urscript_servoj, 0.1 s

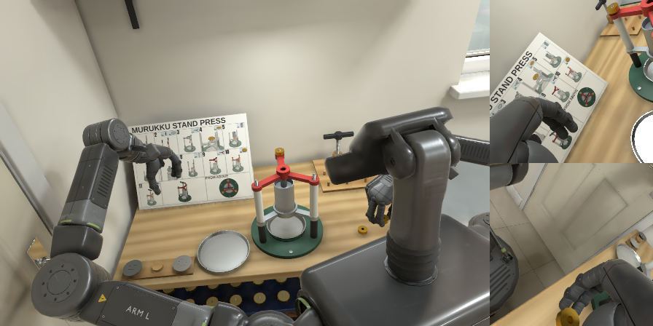R joints 81 77 -65 129 119 -73 -48, 317 -219 123, 0 0 -100, -11 99 0, 20, tips 15 28 124, 24 62 125, 6 64 126, -10 42 56, -22 42 51. L joints 112 54 -79 78 108 -79 -22, 567 286 271, 0 0 -100, -65 76 0, 59, tips 15 -10 124, 24 -84 125, 7 -84 125, -10 -41 66, -21 -39 60. Torso joints 199. Base. Camera -173 287 794, 78 -23 -58, -36 -93 -11
servoj([1.4074, 1.3488, -1.1339, 2.2457, 2.0717, -1.2750, -0.8354]) # right
rq_move(203) # right
set_thumb([0.015, 0.028, 0.124]) # right
set_index([0.024, 0.062, 0.125]) # right
set_middle([0.006, 0.064, 0.126]) # right
set_ring([-0.010, 0.042, 0.056]) # right
set_little([-0.022, 0.042, 0.051]) # right
servoj([1.9532, 0.9455, -1.3803, 1.3643, 1.8883, -1.3790, -0.3891]) # left
rq_move(97) # left
set_thumb([0.015, -0.010, 0.124]) # left
set_index([0.024, -0.084, 0.125]) # left
set_middle([0.007, -0.084, 0.125]) # left
set_ring([-0.010, -0.041, 0.066]) # left
set_little([-0.021, -0.039, 0.060]) # left
set_torso([0.199])
set_base([0.000, 0.000, 0.0000])

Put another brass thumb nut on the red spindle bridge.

servoj([1.5078, 1.1980, -1.0937, 2.2134, 2.0481, -1.3128, -0.6074]) # right
rq_move(242) # right
set_thumb([0.016, 0.044, 0.119]) # right
set_index([0.023, 0.055, 0.124]) # right
set_middle([0.006, 0.055, 0.122]) # right
set_ring([-0.010, 0.043, 0.056]) # right
set_little([-0.021, 0.041, 0.051]) # right
servoj([1.9546, 0.9467, -1.3794, 1.3657, 1.8889, -1.3799, -0.3881]) # left
rq_move(98) # left
set_thumb([0.015, -0.009, 0.124]) # left
set_base([0.000, 0.000, -0.0001])
